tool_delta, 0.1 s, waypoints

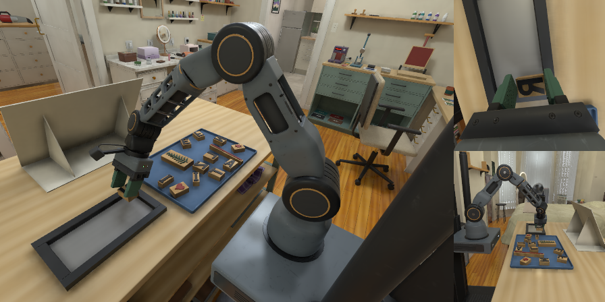R -255 447 454, -28 87 -41, -83 0 56, 49. Base. Camera 1351, 4 55 83, 100 -8 0

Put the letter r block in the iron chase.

R498501503500501502490 B500500500
